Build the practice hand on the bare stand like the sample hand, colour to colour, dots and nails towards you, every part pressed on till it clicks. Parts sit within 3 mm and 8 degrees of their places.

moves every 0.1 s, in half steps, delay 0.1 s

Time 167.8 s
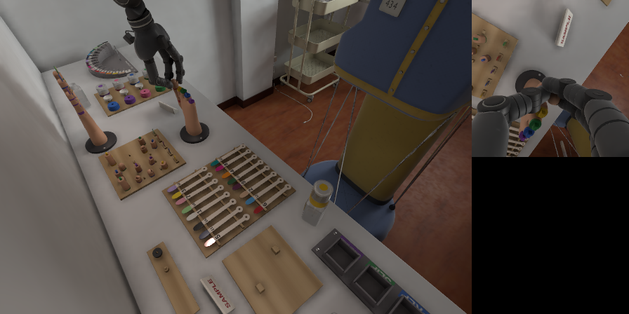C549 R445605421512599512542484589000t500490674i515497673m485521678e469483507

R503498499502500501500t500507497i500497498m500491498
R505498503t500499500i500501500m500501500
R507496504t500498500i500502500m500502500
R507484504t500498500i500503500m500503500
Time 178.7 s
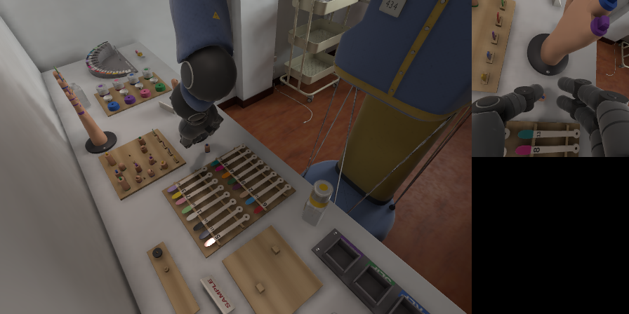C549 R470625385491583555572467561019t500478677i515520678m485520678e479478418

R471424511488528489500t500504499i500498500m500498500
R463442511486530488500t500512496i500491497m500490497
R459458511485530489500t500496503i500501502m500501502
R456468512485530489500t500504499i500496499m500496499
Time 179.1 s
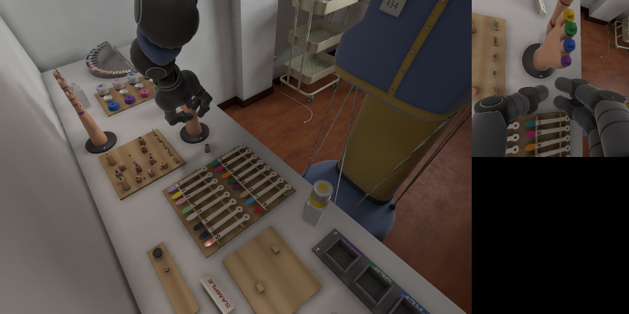C549 R465609387507588547580466550005t500487674i515515677m485515677e477469435

R455476513484532491500t500493503i500504502m500504502
R453484514483532493500
R452492516483530493500
R453498517482530494500
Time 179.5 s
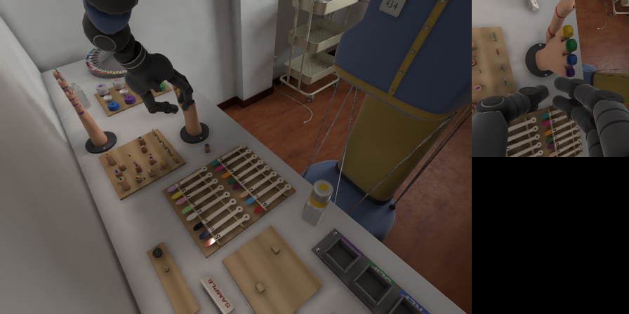C549 R454604389523592533587465534008t500484676i515515678m485515678e471472452

R453504517481532496500
R454510515481530496500
R454516515480530498500e480546583
R457520514481530501500
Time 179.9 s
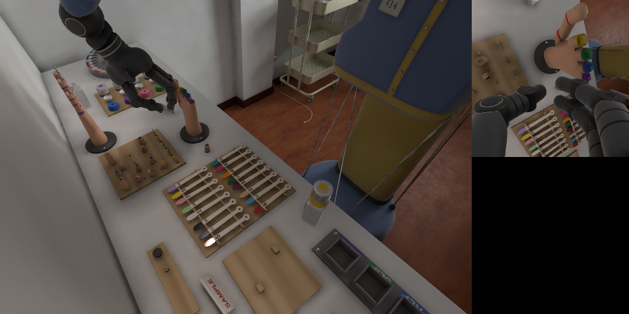C549 R444605392533593514592465518011t500483677i515516678m485516678e465480471

R460528514481530501500e479568592
R460536514481532501500e478590598
R463548516480532502500e483592597
R470560512480530502500
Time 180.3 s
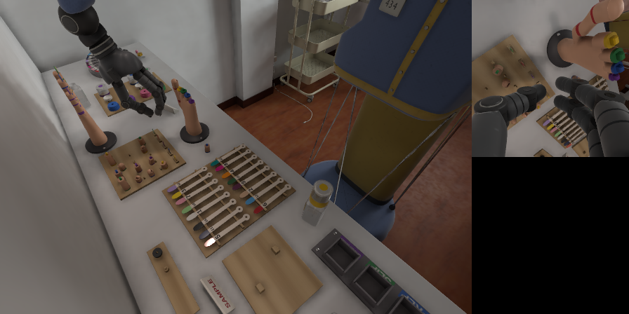C549 R434612395534594493594466501011t500482677i515516678m485516678e461493490

R479568509484526504500
R491570504488518505500
R500562500494510503500
R505548499
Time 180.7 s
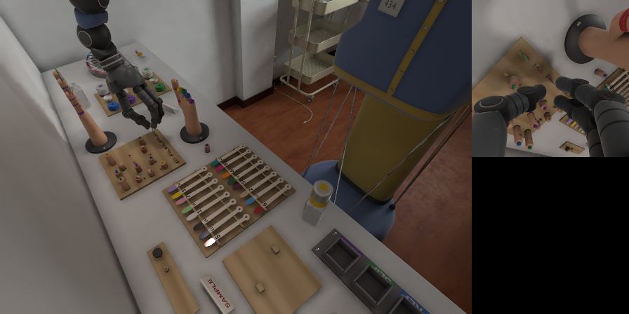C549 R428627397530592477593467487011t500482677i515516678m485516678e460509505

R505528499
hold
hold
hold
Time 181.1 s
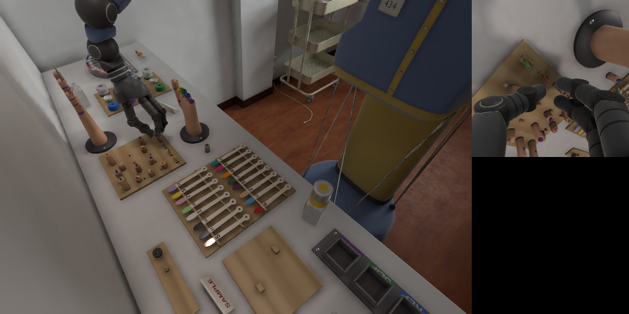C549 R428634397529592475593467486011t500482677i515516678m485516678e459513506

hold
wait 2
R504496498
hold
hold
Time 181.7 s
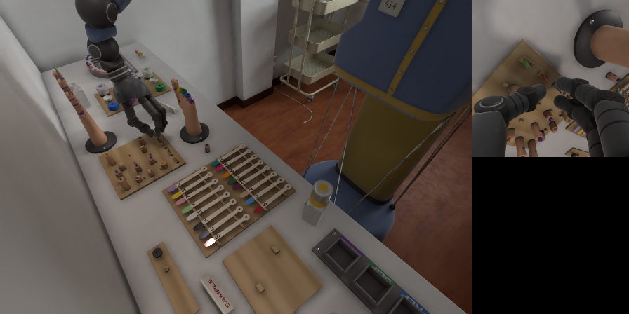C549 R428634397529592475593467486011t500482677i515516678m485516678e459513506

hold
R503504499
R501512498e497506494
R501516498e497506494
R503514499499500502500t500504500i500496500m500496500
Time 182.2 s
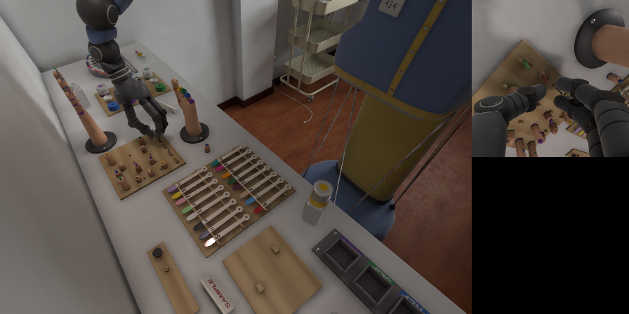C549 R428635396529592475593467486011t500482677i515516678m485516678e459514506

R503512499t500505500i500495500m500495500
R503506499t500505500i500495500m500495500
R503500499t500505500i500495500m500495500
Rt500505500i500495500m500495500
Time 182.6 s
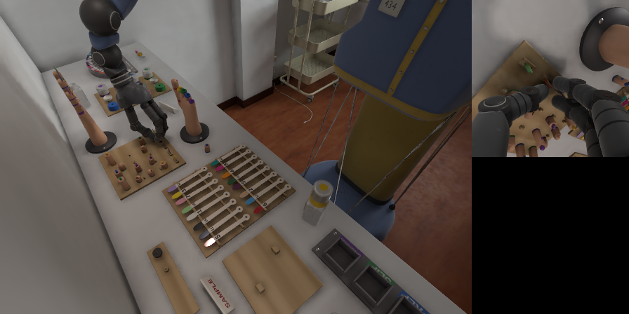C549 R428639396528592475594467486003t500487677i515512678m485512678e458515505

Rt500502499i500499499m500498499
Rt500505498i500496498m500496498
Rt500509496i500493497m500493497
Rt500511495i500491497m500492497
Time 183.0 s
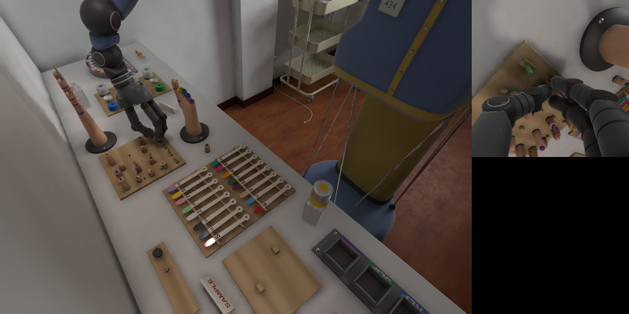C549 R428639396528592475594468486000t500491676i515509677m485508677e459515505

Ri500491497
R503496499
R503488499
R503480499
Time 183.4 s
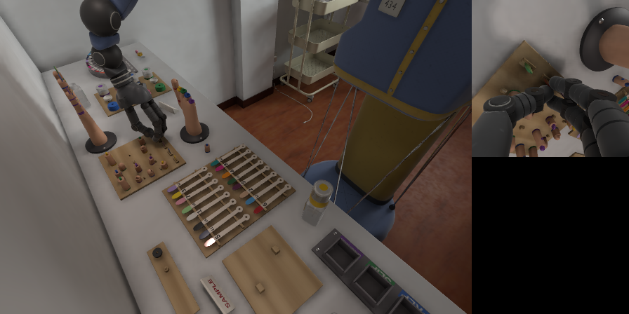C549 R428639396528592475594468486000t500493675i515507677m485505676e459515505

R503476499
R503478499
R503486499
R503494499
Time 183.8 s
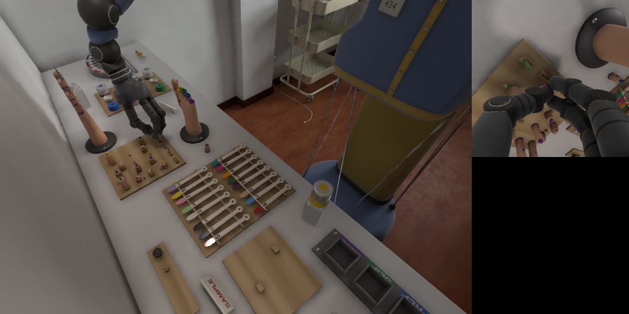C549 R428635396528593475594468486000t500493675i515507677m485505676e459513506

hold
hold
R503482502
R507462504
R512436511
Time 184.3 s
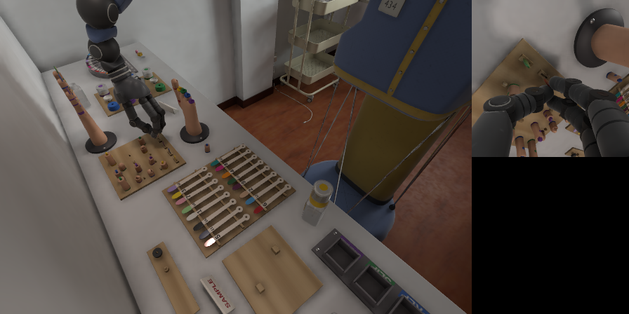C549 R428633397528592475594467486000t500493675i515507677m485505676e459513507

R520416521e516462528
R529406530e523458541
R535402539e526464550
R541404545501498498500e529468554
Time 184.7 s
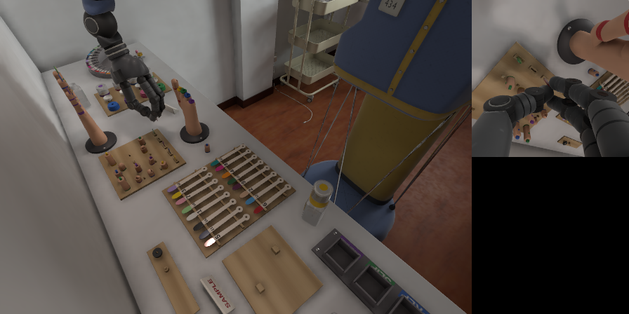C549 R432617401528593474594468486000t500493675i515507677m485505676e463505515

R545406549e531472555
R548412553e535474560
R550422554t500508496
R545454549
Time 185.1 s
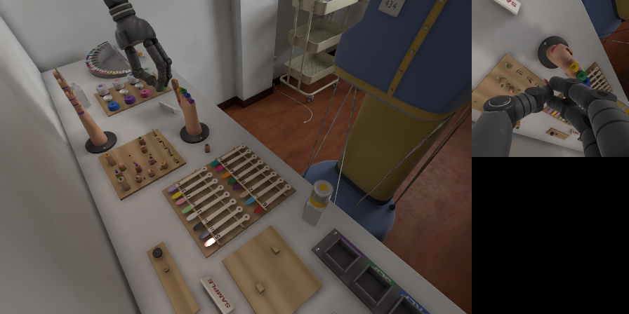C549 R441597412528593474594468487000t500493675i515507677m485505676e471498529

R538488543
R523516525
R508528507501498498500
R504520498
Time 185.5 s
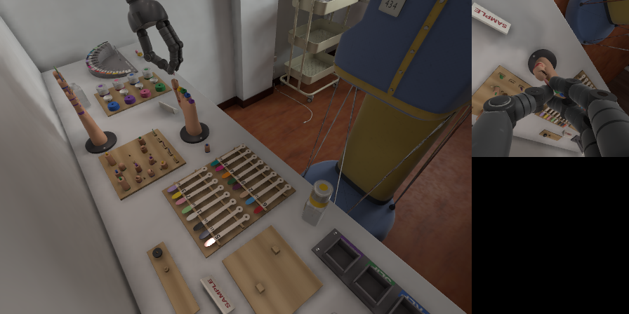C549 R448593421528592474594468487000t500493675i515507677m485505676e476500539

hold
R504496500
hold
hold
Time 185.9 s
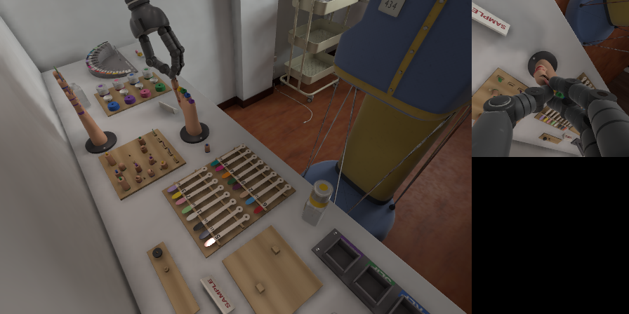C549 R448596421529592475594467487000t500493675i515507677m485505676e475501539

hold
R501502498503504499500
R503504499503508499500
R503504499e500500500
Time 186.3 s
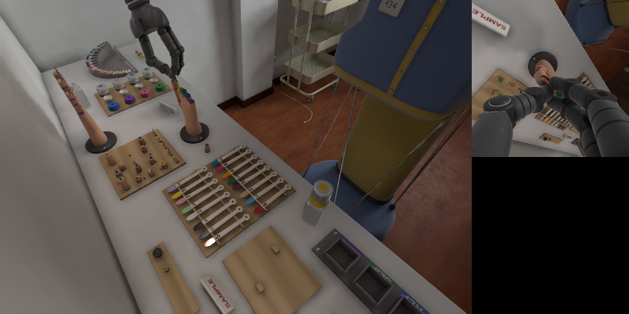C549 R448596421529592475593467486000t500493675i515507677m485505676e475501538

R503504499
R503500499500500500500i500492496
hold
Rt500508497
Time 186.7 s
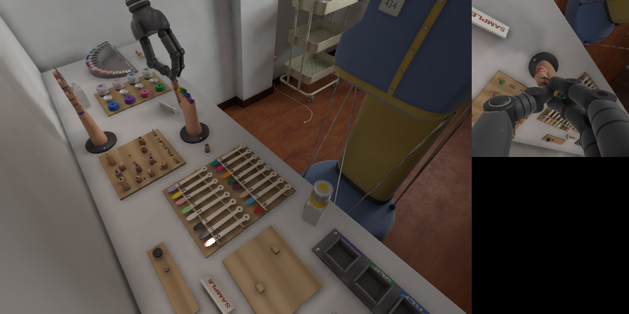C549 R448598421529593475593467484000t500494675i515507677m485505676e475501539

hold
Rt500506497i500494497m500496498
Rt500502499i500498499m500498499
Rt500499500i500501500m500501500
Rt500498500i500502500m500502500
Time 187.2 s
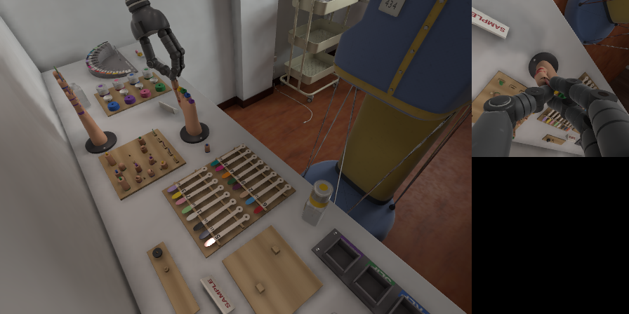C549 R448598421529592475593467484000t500493675i515508677m485506677e475501539

Rt500496500i500503500m500503500
Rt500495500i500504500m500504500
Rt500492501i500505500m500506501
Rt500491502m500505501
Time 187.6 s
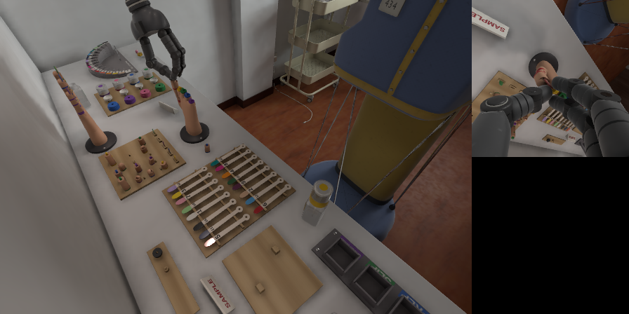C549 R448598421529592475593467484000t500491674i515512677m485509677e475501539

Rt500490503m500504501
Rt500490503i500501501
R501500498t500490503
Rt500490503
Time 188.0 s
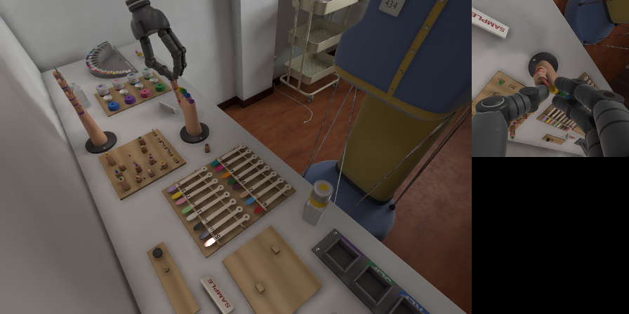C549 R448597421529592475593467484005t500486675i515515678m485514678e475501539

R503500499t500490504
R503490499
R503480499502498501500t500485504i500505500m500506501
R504476498502490504500t500482501i500513500m500514500
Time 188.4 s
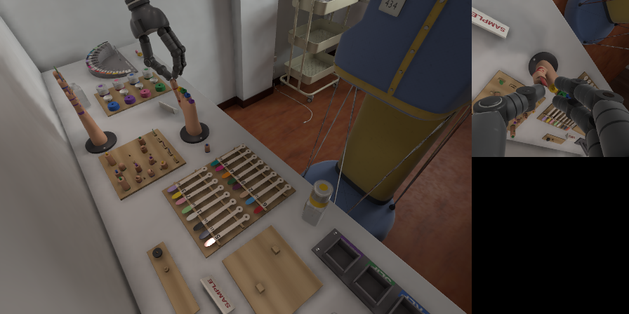C549 R448596421529593475593467484014t500478678i515515678m485514678e475500538

R505476496504480509500t500487499i500518500m500518500
R505482496504472514500t500494498
R507488495504470514500m500508500
R506492497505470515500
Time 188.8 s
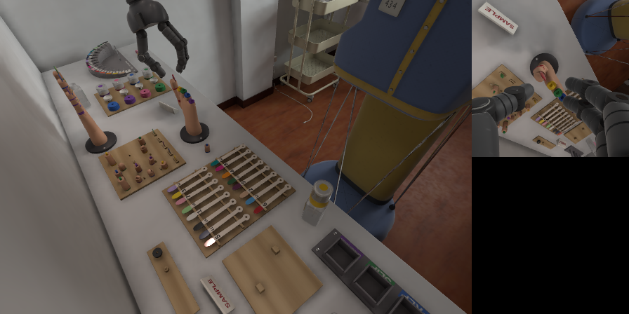C549 R448593421525595482597474498045t500464677i515532678m485532678e475496535

R505494496504468516500e498472476
R505494496502468517500
R506496497500468516500
R506496497498468515500
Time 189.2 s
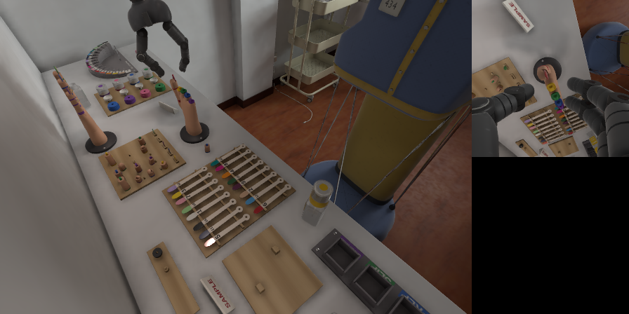C549 R449592420517598489597486521046t500465677i515534678m485533678e475490530

R507498495498468515500
R506498497498470515500e504490500
R506500497498470515500
R506502497495468516500
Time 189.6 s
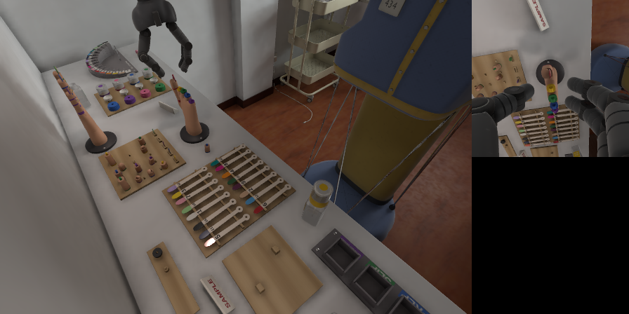C549 R449592420509599490590497544046t500465677i515534678m485534678e475487529

R505508499494470515500
R504520500495482509500
R503534499498492503500
R503558499e489524496
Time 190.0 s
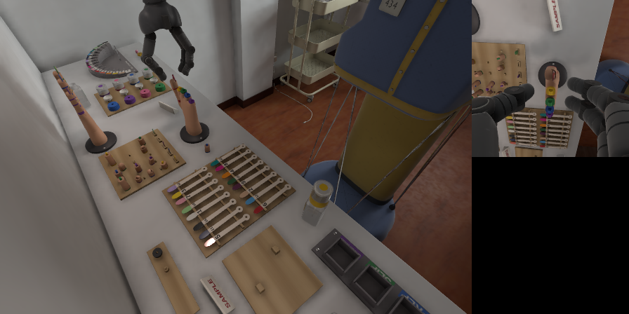C549 R450596419502599488580506559046t500465677i515534678m485534678e476489532

R503576499
R504580498
R504576500e478566501
R504556500e484556507
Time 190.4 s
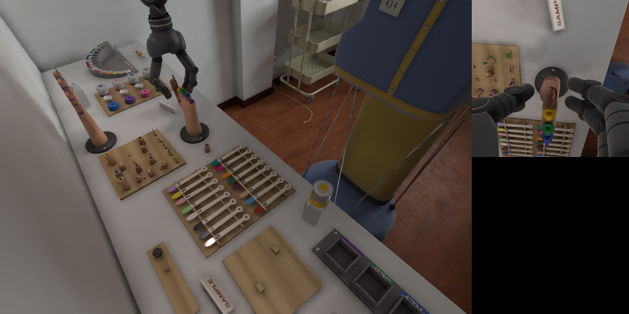C549 R450613419502599488580505560047t500465677i515534678m485534678e473495530

R502536501e491536504
R503514499
hold
hold
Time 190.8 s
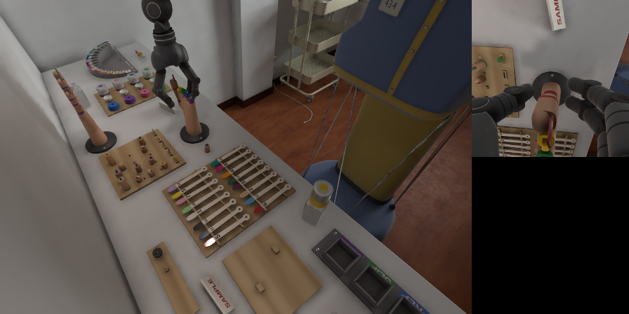C549 R450620419502599488580506560047t500465677i515534678m485534678e470503530

hold
R506506494492500493500
R510516487486500485500e502546529
R511520485483500481500e501566538
